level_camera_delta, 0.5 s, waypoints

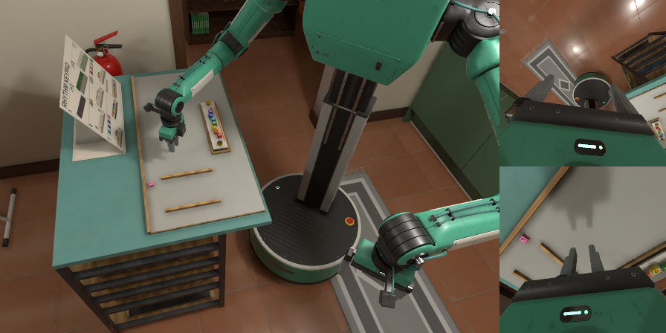R -215 984 876, -4 100 0, 27 1 96, 24. L 312 760 296, 1 100 0, -87 1 49, 110. Base. Camera 1063, 5 78 63, 100 -6 0

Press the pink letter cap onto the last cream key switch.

R433519372501434496500 L501500500500500500500 B500500500
